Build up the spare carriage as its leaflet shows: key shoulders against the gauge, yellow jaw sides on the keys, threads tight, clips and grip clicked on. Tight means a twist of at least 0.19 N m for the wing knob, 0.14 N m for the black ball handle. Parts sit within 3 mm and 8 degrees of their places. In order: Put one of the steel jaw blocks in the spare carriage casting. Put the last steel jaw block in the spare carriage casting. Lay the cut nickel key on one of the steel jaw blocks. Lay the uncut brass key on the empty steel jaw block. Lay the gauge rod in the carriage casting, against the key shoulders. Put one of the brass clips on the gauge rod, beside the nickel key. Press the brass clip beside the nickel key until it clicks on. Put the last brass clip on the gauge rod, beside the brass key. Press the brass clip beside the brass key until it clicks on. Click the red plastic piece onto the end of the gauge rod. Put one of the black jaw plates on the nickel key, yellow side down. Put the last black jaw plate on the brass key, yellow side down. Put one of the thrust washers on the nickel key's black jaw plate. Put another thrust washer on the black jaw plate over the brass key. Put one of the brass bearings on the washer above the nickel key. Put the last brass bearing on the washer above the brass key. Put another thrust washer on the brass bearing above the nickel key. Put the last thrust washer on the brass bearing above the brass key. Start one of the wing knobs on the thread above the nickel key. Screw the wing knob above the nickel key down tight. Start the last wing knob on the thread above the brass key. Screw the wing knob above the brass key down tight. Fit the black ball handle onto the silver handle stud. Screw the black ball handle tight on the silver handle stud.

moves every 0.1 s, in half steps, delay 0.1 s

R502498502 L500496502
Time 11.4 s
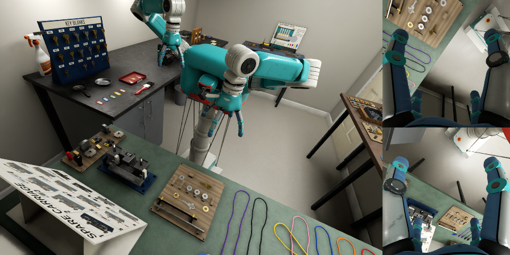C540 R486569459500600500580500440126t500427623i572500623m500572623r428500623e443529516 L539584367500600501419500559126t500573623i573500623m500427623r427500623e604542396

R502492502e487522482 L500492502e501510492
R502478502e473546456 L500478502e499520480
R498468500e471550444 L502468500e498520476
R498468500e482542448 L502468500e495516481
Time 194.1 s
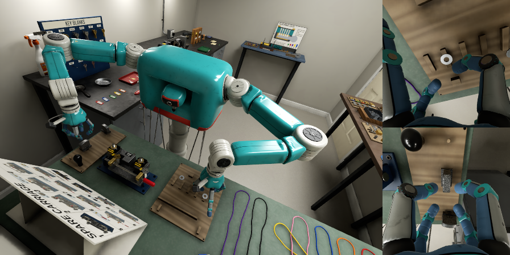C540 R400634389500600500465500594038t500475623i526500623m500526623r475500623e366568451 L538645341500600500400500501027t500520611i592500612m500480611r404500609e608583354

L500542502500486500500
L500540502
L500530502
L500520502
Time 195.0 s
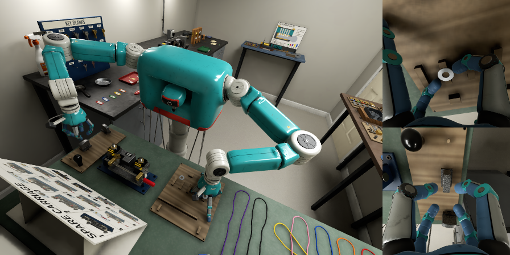C540 R400634389500600500465500594038t500475623i526500623m500526623r475500623e366568451 L537657341500600500400500492027t500520611i592500612m500480611r404500609e607589354

L500498500t500495500m500505500
Lm500505500
Lt500496500m500505500
Lt500501500m500501500
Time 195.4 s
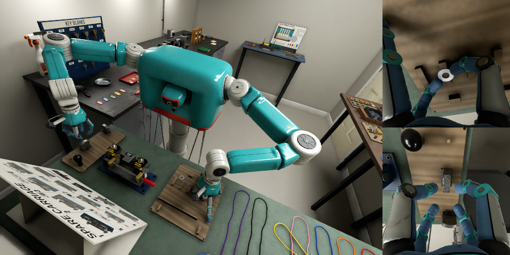C540 R400634389500600500465500594038t500475623i526500623m500526623r475500623e366568451 L537657341500600500400500492019t500516611i592500612m500484611r404500609e607589354

Lt500499499i503500498m500503498r502500501
Li501500499r504500504
Lt500498499i499500500m500504498r505500504
Lt500498499i498500501
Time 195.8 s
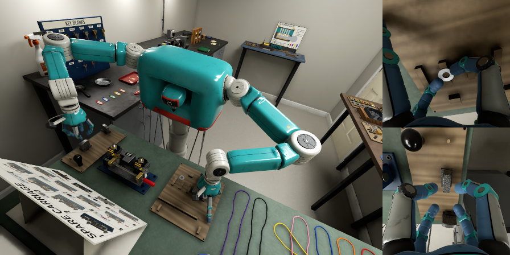C540 R400634389500600500465500594038t500475623i526500623m500526623r475500623e366568451 L537657341500600500400500492018t500516611i593500611m500485611r406500610e607589354

Li496500503r503500502
Li496500503
hold
Li497500502m500502499
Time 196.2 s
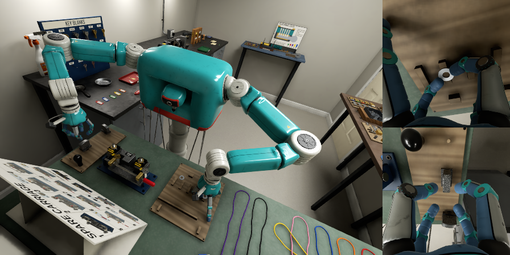C540 R400634389500600500465500594038t500475623i526500623m500526623r475500623e366568451 L537657341500600500400500492017t500516610i589500614m500486611r413500616e607589354

hold
L502496500
L502492500
L500480502
L498466502
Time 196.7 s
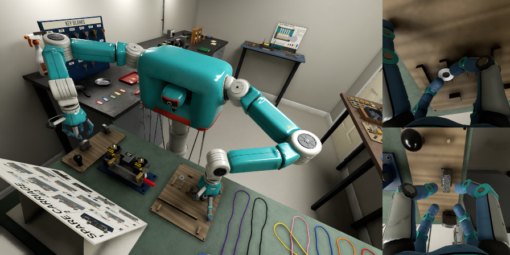C540 R400634389500600500465500594038t500475623i526500623m500526623r475500623e366568451 L538656341500600500400500492017t500515611i587500615m500486611r413500616e607589354

L494452503
L485442506500502500500
L464446514500510500500
L440456519500516500500
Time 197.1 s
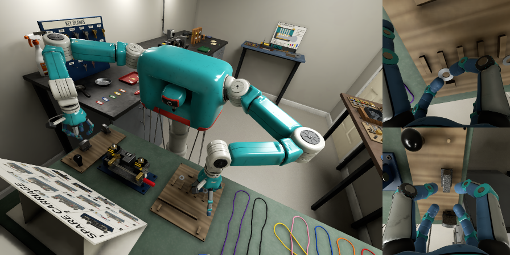C540 R400634389500600500465500594038t500475623i526500623m500526623r475500623e366568451 L535646341500600500400500493017t500515611i587500615m500486611r413500616e606585353

L420460522500518500500
L407462526500520500500e407500460
L403462529500522500500
L402460531500524500500
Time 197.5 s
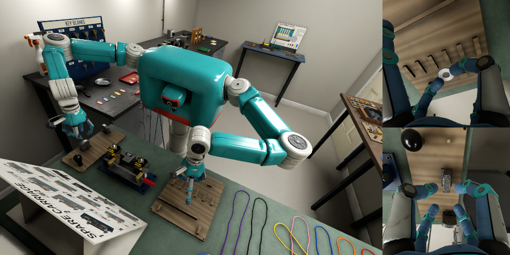C540 R400634389500600500465500594038t500475623i526500623m500526623r475500623e366568451 L517638346500600500400500508017t500515611i587500615m500486611r413500616e591585345

L402460531500524500500
L403462529500522500500
L403462529500522500500
L406462531500522500500
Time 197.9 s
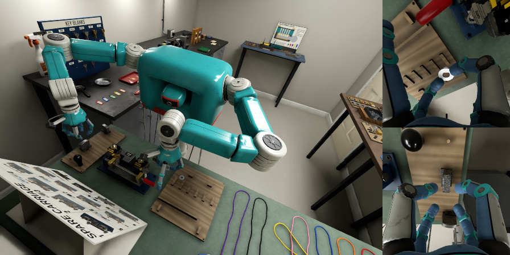C540 R400634389500600500465500594038t500475623i526500623m500526623r475500623e366568452 L498630352500600500403500523017t500515611i587500615m500486611r413500616e568584340

L413464527498520502500
L423468524498518502500
L438474520500514500500
L452482515500512500500
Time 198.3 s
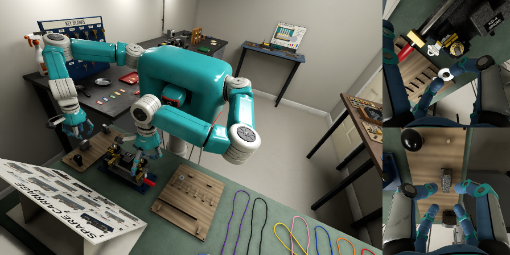C540 R400634389500600500465500594038t500475623i526500623m500526623r475500623e366568452 L476623357500600500408500539017t500515611i587500615m500486611r413500616e548580341

L473498510
L491512505
L500512502
hold
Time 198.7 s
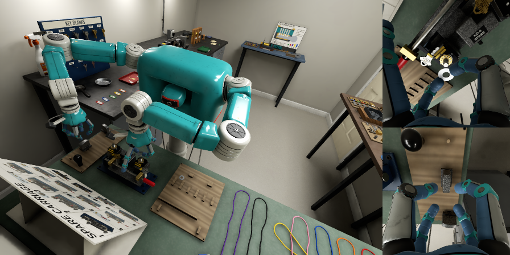C540 R400634389500600500465500594038t500475623i526500623m500526623r475500623e366568452 L471623359500600500409500542017t500515611i587500615m500486611r413500616e541579343

hold
L500496502
L500498502
L500506502
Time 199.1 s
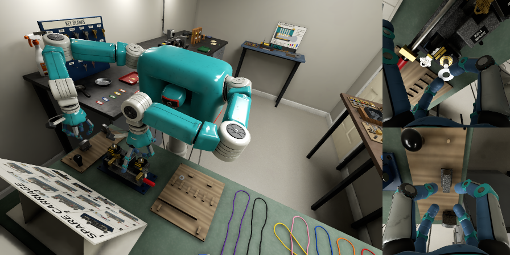C540 R400634389500600500465500594038t500475623i526500623m500526623r475500623e366568451 L471624359500600500409500542017t500515611i587500615m500486611r413500616e541579343

L500516502
L500518502
L502516500
L502508502
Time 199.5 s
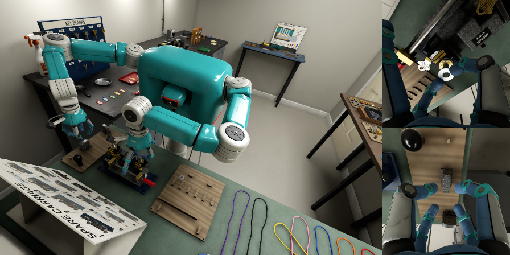C540 R400634389500600500465500594038t500475623i526500623m500526623r475500623e366568452 L471627359500600500409500542017t500515611i587500615m500486611r413500616e541581343

hold
hold
hold
L500500500
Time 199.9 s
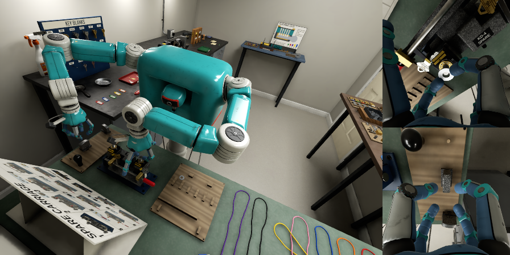C540 R400634389500600500465500594038t500475623i526500623m500526623r475500623e366568452 L471628359500600500409500542017t500515611i587500615m500486611r413500616e541582343

L500502500
L500502502
L500502502
hold
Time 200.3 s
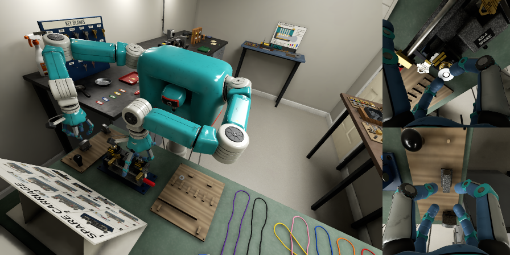C540 R400634389500600500465500594038t500475623i526500623m500526623r475500623e366568452 L471629359500600500409500542017t500515611i587500615m500485611r413500616e541582343

hold
hold
L500504502
L500510502
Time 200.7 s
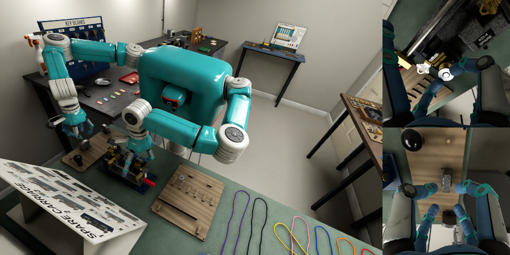C540 R400634389500600500465500594038t500475623i526500623m500526623r475500623e366568452 L471629359500600500409500542017t500515610i587500615m500485611r413500616e541582343

L500512502
L502508502
L502504502
hold
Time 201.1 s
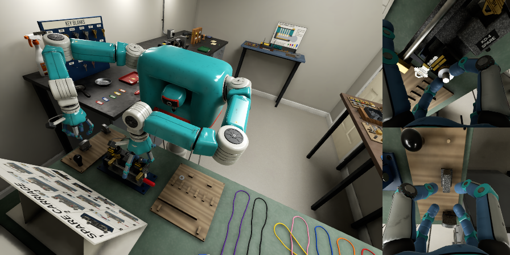C540 R400634389500600500465500594038t500475623i526500623m500526623r475500623e366568452 L471632359500600500409500542017t500515611i587500615m500485611r413500616e541584343

hold
hold
Lm500501500r498500499
Lt500499500m500501500r499500500
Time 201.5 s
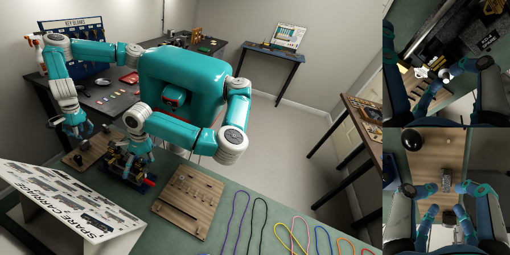C540 R400634389500600500465500594038t500475623i526500623m500526623r475500623e366568451 L471632359500600500409500542017t500515611i587500615m500485611r413500616e541584343

Lt500502500m500498500
Lt500503500m500497500
Lt500505500m500496500
Lt500503500i504500498m500496500r496500497
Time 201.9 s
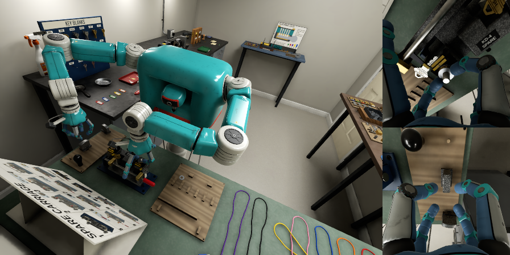C540 R400634389500600500465500594038t500475623i526500623m500526623r475500623e366568451 L471632359500600500409500542020t500517611i587500615m500484611r414500617e541584343

Li506500496m500497500
Li507500495
Li505500496r496500497
hold
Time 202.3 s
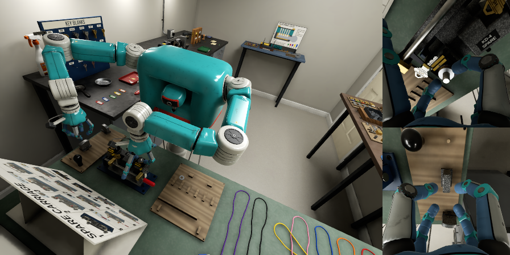C540 R400634389500600500465500594038t500475623i526500623m500526623r475500623e366568451 L471632359500600500409500542026t500520611i593500611m500480611r411500615e541584343

L500484502i502500498r497500497
L502462502r496500497
L527458502i501500499r495500495
L570478506500496500500i502500498r493500494
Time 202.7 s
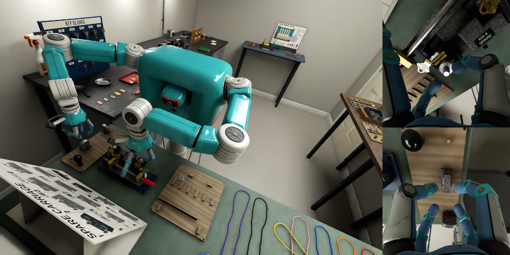C540 R400634389500600500465500594038t500475623i526500623m500526623r475500623e366568451 L471629359500600500409500542026t500520611i595500610m500480611r409500613e541582343

L604504508500494500500i503500497r495500495
L618520506500492500500r497500497
L621526508500492500500
L621528508502494500500r499500499
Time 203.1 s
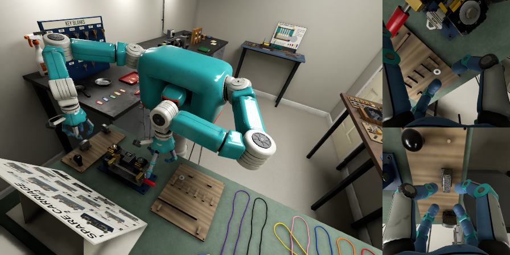C540 R400634389500600500465500594038t500475623i526500623m500526623r475500623e366568451 L494629360499600499407500538026t500520611i594500610m500480611r405500609e560583340

L600542507502494498500
L566564506
L533568503
L512554500
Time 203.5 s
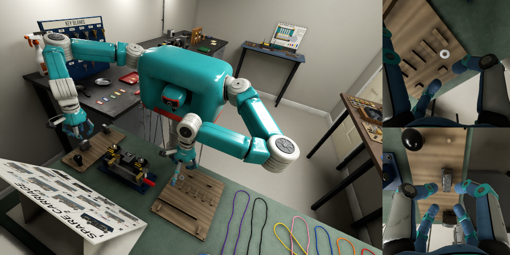C540 R400634389500600500465500594038t500475623i526500623m500526623r475500623e366568451 L513641362500600500406500535026t500520611i594500610m500480611r404500608e581587343

L502532502
L500512502
hold
hold
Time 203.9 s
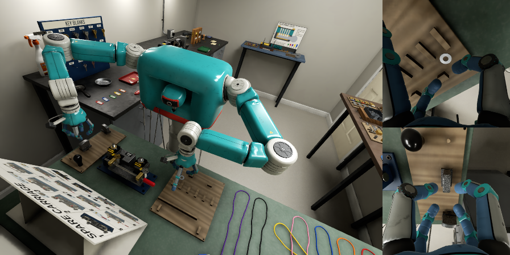C540 R400634389500600500465500594038t500475623i526500623m500526623r475500623e366568452 L514647361500600500406500535026t500520611i594500610m500480611r404500608e583592344

hold
L500516500
L498536500
L500544502
L500540502
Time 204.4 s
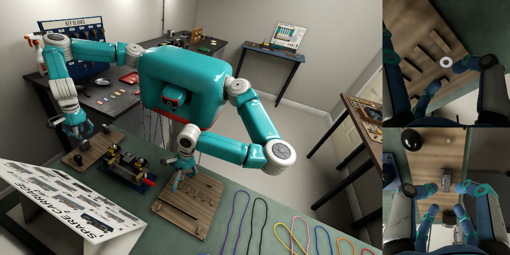C540 R400634389500600500465500594038t500475623i526500623m500526623r475500623e366568452 L513651361500600500406500535026t500520611i594500610m500480611r404500608e583594344

L500530502
L502520502
L500508500
hold
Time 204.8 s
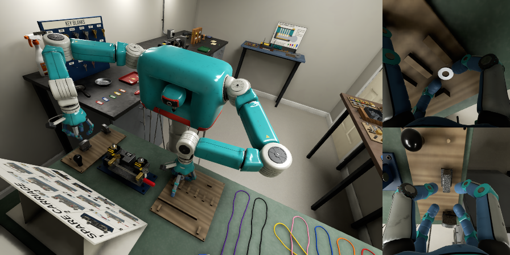C540 R400634389500600500465500594038t500475623i526500623m500526623r475500623e366568452 L513658361500600500406500535026t500520611i594500610m500480611r404500608e583598345

Lt500501501m500499501
hold
Lt500497501i502500498m500503501
Lt500496501m500504501
hold
Lt500496501m500504501
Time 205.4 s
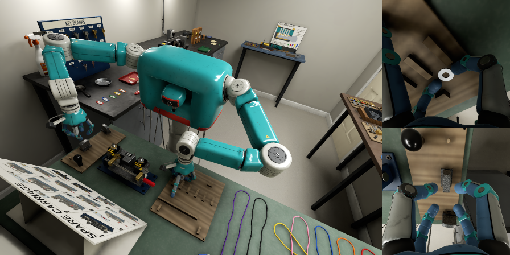C540 R400634389500600500465500594038t500475623i526500623m500526623r475500623e366568451 L513659361500600500406500535022t500517611i594500610m500482611r404500608e583598345

Lt500496500m500504500
Lt500501500m500501500
L502502502t500499498i501500499m500505497r502500502
Lt500498497i498500502m500506496r505500504
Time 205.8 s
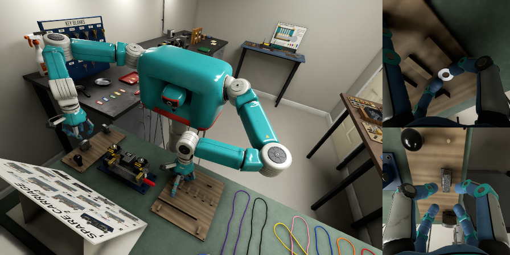C540 R400634389500600500465500594038t500475623i526500623m500526623r475500623e366568451 L513658361500600500406500535018t500515611i594500611m500484611r404500608e583598345

Lt500497498i497500503
Li496500503m500505498r505500504
Lt500496498i496500503m500506497r505500504
Li494500504r505500504
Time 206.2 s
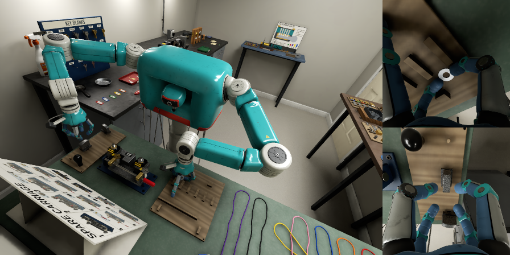C540 R400634389500600500465500594038t500475623i526500623m500526623r475500623e366568451 L513659361500600500406500535018t500516610i592500612m500484610r409500613e583598345

Lr506500504
Lr506500504
Li495500504r506500504
L502496502i494500504r506500503
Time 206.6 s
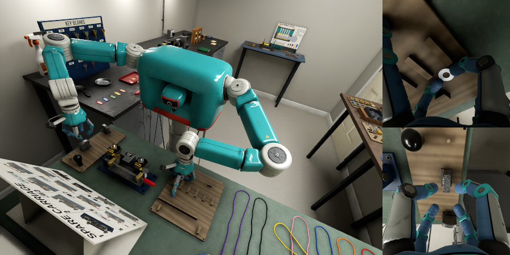C540 R400634389500600500465500594038t500475623i526500623m500526623r475500623e366568451 L513659361500600499406500535018t500516610i591500613m500484610r415500617e583598345

L502490502r506500503
L503484504
L501480504i494500504r505500502
L500478500i494500503
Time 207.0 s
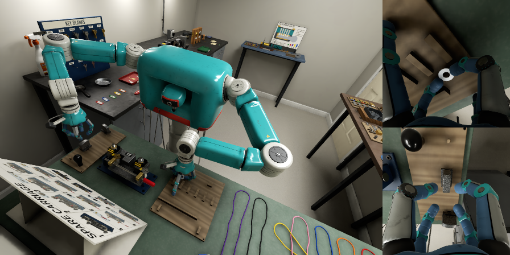C540 R400634389500600500465500594038t500475623i526500623m500526623r475500623e366568451 L514657361500600500406500535018t500516611i586500616m500484611r421500620e583597345

L501486494500506500500i494500503
L504496487500514500500i494500503
L507502479500524500500i494500503
L506502473500530500500
